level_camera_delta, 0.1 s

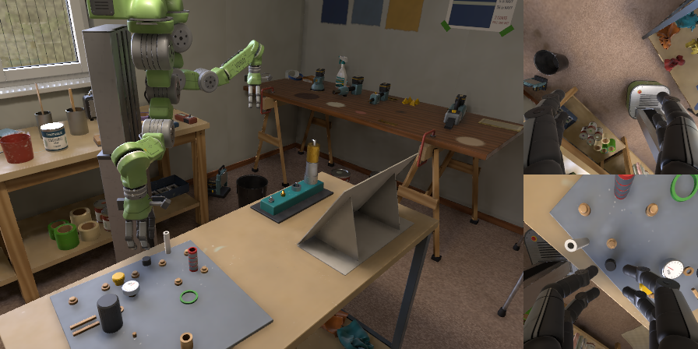R -325 656 898, 1 100 1, 1 1 -100, 34, tips 18 -25 147, 18 25 147, -18 25 147, -18 -25 146. L -27 519 1903, 0 100 0, 4 0 -100, 126, tips 18 74 147, 18 -74 147, -18 -74 147, -18 74 147. Base. Camera 751, 1 44 90, 100 -2 0

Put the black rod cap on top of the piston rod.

R483521502500502501501t500500500i500500501m500500500r500500501 L500500500 B500500500
